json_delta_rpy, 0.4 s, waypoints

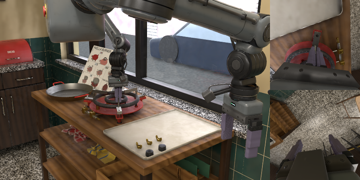R 336 -519 1117, 0 0 -100, 0 -100 0, 94. L 237 333 966, 0 0 -100, -99 16 0, 6. Base. Camera -124 -1126 1484, 28 91 -30, 95 -30 -1

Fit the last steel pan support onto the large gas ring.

{"right": {"position": {"x": 0.2, "y": 0.3, "z": 0.2}}, "left": {"position": {"x": -0.6, "y": 0.8, "z": -9.5}, "grip": 0.00}}
